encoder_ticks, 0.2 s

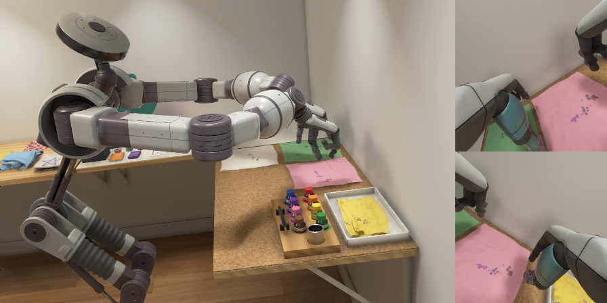R joints 117 30 -91 88 53 -68 65, 895 -41 122, 1 1 -100, 100 1 1, 11, tips 21 35 153, 23 80 155, 9 54 93. L joints 105 39 -73 90 49 -72 52, 897 160 119, 0 0 -100, -100 0 0, 76, tips 21 9 153, 21 -121 155, 8 -54 93. Torso joints 377. Base. Camera 589 -1621 759, -3 94 -34, 99 -2 -13
3382,2390,1017,3049,2653,1272,2788,11,21,35,153,23,80,155,9,54,93,3243,2494,1221,3075,2605,1226,2634,76,21,9,153,21,-121,155,8,-54,93,377,0,0,2048

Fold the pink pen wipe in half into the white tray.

3376,2390,1016,3048,2647,1276,2790,24,21,27,153,22,89,155,8,54,93,3237,2493,1220,3074,2600,1231,2636,63,21,-3,153,21,-113,155,8,-54,93,377,0,0,2048
